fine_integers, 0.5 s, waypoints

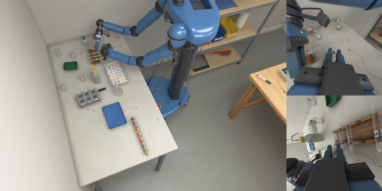R 658 -201 111, 29 71 -65, 8 -69 -72, 17. L 544 -208 113, -18 -81 -56, -86 40 -30, 16. Base. Camera 537 1279 1616, -12 -51 -85, -98 17 3
65840,-20110,11138,-23011,514,-3846,1681,54381,-20779,11300,10970,-20613,9457,1637,0,0,0

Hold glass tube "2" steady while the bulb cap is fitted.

65826,-20122,11122,-23021,518,-3833,0,54599,-20927,11440,10646,-20667,9123,0,2,-17,-2
